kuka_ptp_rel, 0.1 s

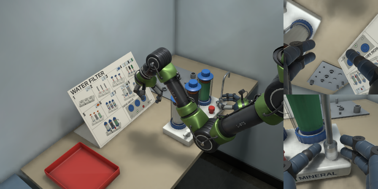R joints -15 -36 124 66 -23 29, 450 -128 858, 97 -7 -24, -7 -100 1, 30, tips 0 -24 145, 12 23 146, -12 23 146. L joints 3 31 113 -5 -106 -156, 611 227 1015, 4 -21 -98, 90 43 -6, 49, tips 0 34 146, 12 -33 146, -12 -32 147. Torso joints 546. Base. Camera -61 941 1774, 57 -56 -60, -73 -68 -6

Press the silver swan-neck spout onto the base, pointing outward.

R: PTP_REL {A1 0.16, A2 -0.02, A3 0.00, A4 -0.05, A5 -0.32, A6 -0.13}
R: GRIP(30.3)
L: GRIP(49.8)
